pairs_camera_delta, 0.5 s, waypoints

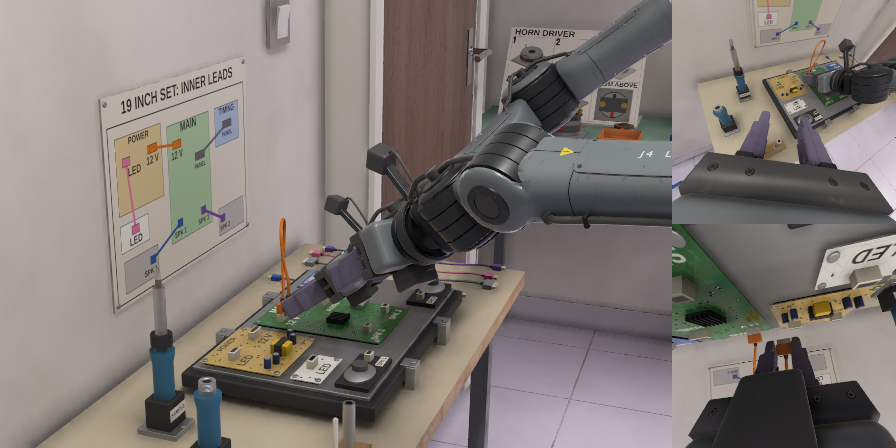R -55 112 1449, -75 49 45, -36 28 -89, 23. L 27 54 1135, -46 34 82, 83 -16 53, 40. Base. Camera 645, 0 -95 -30

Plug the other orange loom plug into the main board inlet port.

R: position x=-37 y=+9 z=+0 rotation rx=+0.0 ry=+0.5 rz=+0.1 grip=-23 | L: position x=+0 y=+0 z=-1 | base forward=+0 left=+0 turn_left=+0.0
